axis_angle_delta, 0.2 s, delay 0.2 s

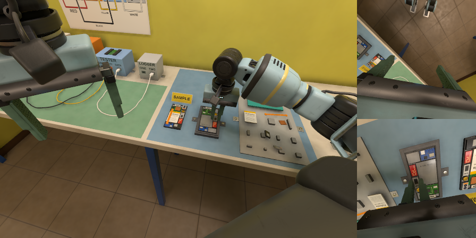R 529 -346 32, 0 0 -100, 62 79 0, 13. L 431 33 263, 0 0 -100, 0 100 0, 110. Base. Camera 191 -34 455, 64 -30 -71, -42 -91 0

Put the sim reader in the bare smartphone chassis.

right position: 0.0 0.0 -0.2; rotation: -0.40 -0.90 0.17 0.2; gripper: 0.9
base: 0.0 0.0 0.0
